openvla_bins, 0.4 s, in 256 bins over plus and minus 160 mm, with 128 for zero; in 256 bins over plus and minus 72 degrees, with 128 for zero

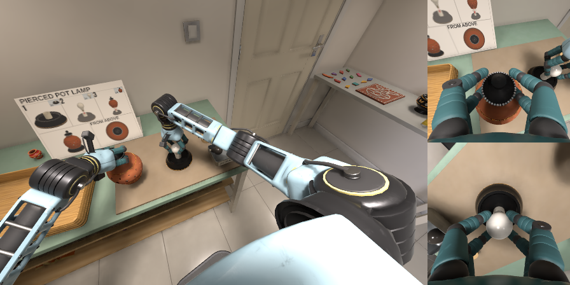R -167 25 686, -1 67 75, -98 -15 12, 22, tips 19 -19 130, 19 19 131, -19 21 130, -19 -17 130. L -345 40 539, -11 -17 98, 99 -11 9, 32, tips 19 24 131, 19 -24 131, -19 -28 132, -19 28 132. Base. Camera 628, 0 -66 -75

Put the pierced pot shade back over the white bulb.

128 128 128 128 134 135 15 128 128 128 128 128 128 128 128 128 128 128 128 128 128 128 128 128 128 74 128 128 128 128 128 128 128 128 128 128 128 128 128 128 128
